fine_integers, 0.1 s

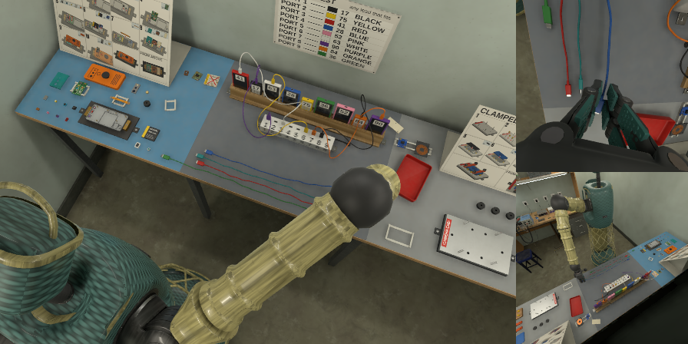R 772 -476 892, 18 3 -98, 98 -7 18, 12. Base. Camera 183 -371 2242, 33 19 -93, 51 -86 0
77170,-47628,89201,22135,20735,2332,1155,0,0,0

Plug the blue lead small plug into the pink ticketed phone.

77727,-45828,92910,22920,18543,4402,633,4,0,1
